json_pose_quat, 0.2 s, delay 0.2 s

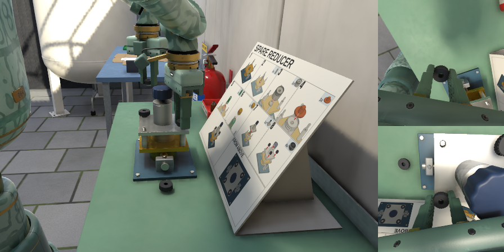R 489 -33 976, 0 0 -100, -25 97 0, 26. L 418 212 1008, 1 0 -100, 82 -57 0, 25. Base. Camera 420 -661 1225, 12 92 -38, 99 -13 2
{"right": {"position": [0.489, -0.033, 0.976], "rotation": [0.001, 0.125, -0.992, 0.001], "gripper": 0.026}, "left": {"position": [0.418, 0.212, 1.008], "rotation": [0.000, 0.886, 0.463, 0.003], "gripper": 0.025}, "base": [0.000, 0.000, 0.000]}

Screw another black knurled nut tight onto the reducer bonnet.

{"right": {"position": [0.491, -0.033, 0.972], "rotation": [-0.001, -0.356, -0.935, 0.001], "gripper": 0.000}, "left": {"position": [0.418, 0.212, 1.013], "rotation": [0.000, 0.839, 0.544, 0.003], "gripper": 0.000}}
